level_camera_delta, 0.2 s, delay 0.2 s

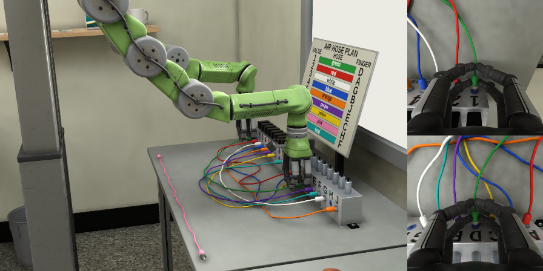R 252 582 1455, 0 100 0, -21 0 98, 0, tips 18 -7 144, 18 4 143, -18 11 145, -18 -12 145. L 142 583 1951, 0 100 0, -21 0 98, 0, tips 18 7 144, 18 -6 144, -18 -12 145, -18 11 145. Base. Camera 1429, -1 28 96, 100 4 0

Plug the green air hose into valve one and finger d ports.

R513498502500500500500t500515491i500479487m500471484r500529484 L512497502500500500500t500484491i500524486m500529484r500471484 B500500500
